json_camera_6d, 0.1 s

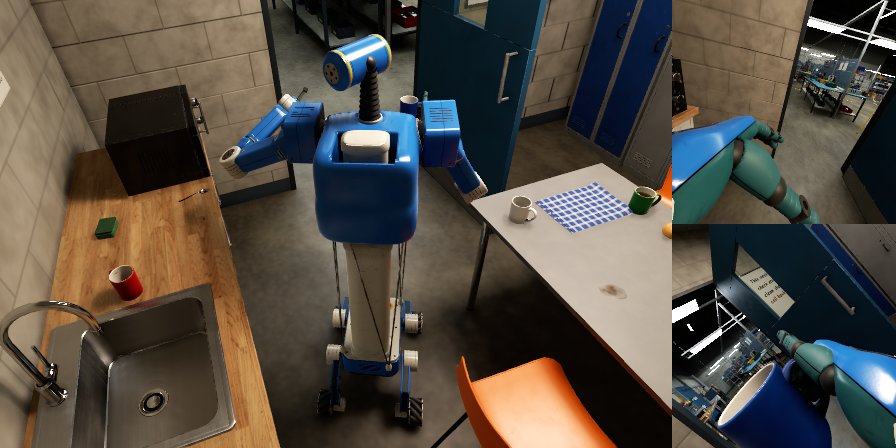R 341 -534 2010, -68 -43 59, 73 -48 49, 0, tips 65 95 80, 23 46 56, 5 45 53. L -122 -518 1988, 66 7 75, 64 47 -61, 96, tips 15 12 123, 21 -106 124, 4 -106 125. Base. Camera 2034, -7 -75 -65
{"right": {"position": [0.341, -0.534, 2.010], "rotation": [-0.074, -0.763, -0.643, 0.727, -0.482, 0.489], "gripper": 0.000, "thumb": [0.065, 0.095, 0.080], "index": [0.023, 0.046, 0.056], "middle": [0.005, 0.045, 0.053]}, "left": {"position": [-0.122, -0.518, 1.988], "rotation": [0.395, -0.881, -0.260, 0.640, 0.467, -0.610], "gripper": 0.096, "thumb": [0.015, 0.012, 0.123], "index": [0.021, -0.106, 0.124], "middle": [0.004, -0.106, 0.125]}, "base": [0.000, 0.000, 0.000]}

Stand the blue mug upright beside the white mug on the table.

{"right": {"position": [0.340, -0.535, 2.009], "rotation": [-0.074, -0.763, -0.642, 0.728, -0.481, 0.489], "gripper": 0.000, "thumb": [0.064, 0.096, 0.080], "index": [0.023, 0.048, 0.056], "middle": [0.005, 0.047, 0.052]}, "left": {"position": [-0.123, -0.518, 1.987], "rotation": [0.394, -0.881, -0.262, 0.640, 0.468, -0.610], "gripper": 0.096, "thumb": [0.015, 0.012, 0.123], "index": [0.021, -0.106, 0.124], "middle": [0.004, -0.106, 0.125]}, "base": [0.007, -0.008, -0.130]}
